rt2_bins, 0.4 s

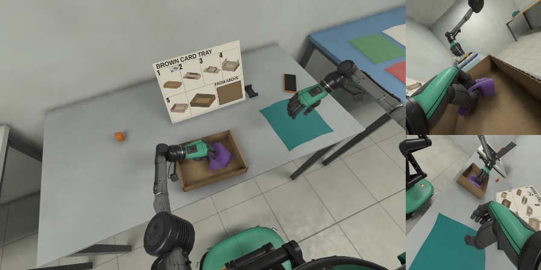R 534 -376 942, 0 4 -100, 9 100 4, 44, tips 15 17 124, 21 76 125, 4 76 125, -13 76 122, -27 79 109. L 535 33 838, -7 -53 -85, 11 84 -53, 0, tips 17 -42 123, 22 -56 126, 4 -52 125, -12 -48 122, -28 -51 109. Base. Camera 219 162 1601, 49 -16 -86, -36 -93 -4

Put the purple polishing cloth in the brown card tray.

0 128 128 128 128 128 128 140 128 128 128 128 128 128 128 128 128 128 128 128 128 128 128 128 140 125 132 128 137 255 128 128 128 128 128 128 128 128 128 128 128 128 128 128 128 128 128 128
